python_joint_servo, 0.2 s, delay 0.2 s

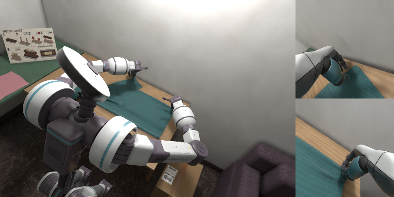R joints 78 46 -67 90 38 -57 49, 843 -255 825, 4 0 -100, 100 1 4, 0, tips 22 56 150, 31 67 154, 6 66 153. L joints 95 26 -84 61 38 -81 94, 950 245 843, 2 2 -100, -62 -78 -2, 19, tips 21 -38 153, 30 -77 155, 5 -77 155. Torso joints 478. Base. Camera -288 -416 2027, 65 24 -72, 48 -86 15
right.servo_j([1.359, 0.805, -1.177, 1.566, 0.659, -0.986, 0.852])
right.gripper.move(0.000)
right.move_thumb(0.022, 0.056, 0.150)
right.move_index(0.031, 0.067, 0.154)
right.move_middle(0.006, 0.066, 0.153)
left.servo_j([1.655, 0.450, -1.469, 1.068, 0.656, -1.407, 1.643])
left.gripper.move(0.019)
left.move_thumb(0.021, -0.038, 0.153)
left.move_index(0.030, -0.077, 0.155)
left.move_middle(0.005, -0.077, 0.155)
torso.move(0.478)
base.move(0.000, 0.000, 0.000)

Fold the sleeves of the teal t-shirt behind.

right.servo_j([1.358, 0.805, -1.177, 1.565, 0.660, -0.985, 0.852])
right.move_thumb(0.024, 0.074, 0.142)
right.move_index(0.029, 0.053, 0.147)
right.move_middle(0.006, 0.060, 0.150)
left.servo_j([1.646, 0.419, -1.457, 1.009, 0.661, -1.418, 1.667])
left.gripper.move(0.026)
left.move_thumb(0.021, -0.034, 0.153)
left.move_index(0.030, -0.082, 0.155)
left.move_middle(0.006, -0.082, 0.155)
